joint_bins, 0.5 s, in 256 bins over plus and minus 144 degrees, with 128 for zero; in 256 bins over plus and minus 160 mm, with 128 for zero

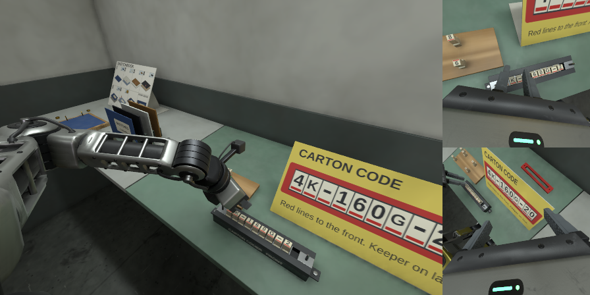R joints 72 72 -40 106 -75 87 -15, 447 -291 314, 40 48 -79, 77 -64 0, 110. L joints 72 62 -85 130 -126 59 41, 427 149 98, 48 -32 -82, -55 -83 0, 27. Torso joints 401. Base. Head 29 34. Camera 118 43 473, 73 40 -55, 48 -88 0

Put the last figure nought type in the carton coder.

128 128 128 128 128 128 128 255 126 129 131 125 118 146 161 63 129 128 128 128 128 128
